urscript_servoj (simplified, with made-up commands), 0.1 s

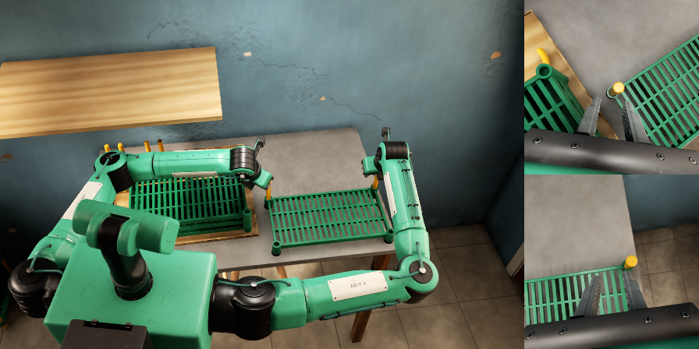R joints 71 73 -61 83 86 -73 -5, 661 -574 154, 43 11 -89, 23 -97 -1, 32. L joints 86 -5 -83 83 -119 83 -122, 587 -221 149, 40 -22 -89, -50 -87 -1, 32. Torso joints 559. Base. Camera -440 -330 1363, 66 7 -75, 10 -99 0
right: servoj([1.2342, 1.2662, -1.0600, 1.4478, 1.4938, -1.2793, -0.0930])
right: rq_move(181)
left: servoj([1.4950, -0.0898, -1.4402, 1.4541, -2.0703, 1.4510, -2.1351])
left: rq_move(182)
set_torso([0.559])
set_base([0.000, 0.000, 0.0000])

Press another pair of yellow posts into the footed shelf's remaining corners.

right: servoj([1.2282, 1.2675, -1.0622, 1.5703, 1.4769, -1.2671, 0.0073])
left: servoj([1.4750, -0.0284, -1.4270, 1.5299, -2.0986, 1.4592, -2.0897])
set_torso([0.561])
set_base([0.000, 0.000, -0.0005])
